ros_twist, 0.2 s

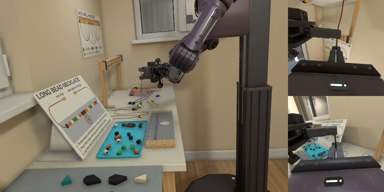R 457 -175 201, 71 71 0, 71 -71 0, 4. L 456 -169 250, 71 -70 -1, 70 71 0, 3. Base. Camera 305 1141 417, 11 -96 -24, -99 -9 -8

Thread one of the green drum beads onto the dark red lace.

right_twist: {linear: {x: 0.000, y: 0.000, z: 0.000}, angular: {x: 0.00, y: 0.00, z: 0.00}}
right_gripper: {position: 0.000}
left_twist: {linear: {x: 0.000, y: 0.000, z: 0.000}, angular: {x: 0.00, y: 0.00, z: 0.00}}
left_gripper: {position: 0.018}
cmd_vel: {linear: {x: 0.000, y: 0.000}, angular: {z: 0.00}}
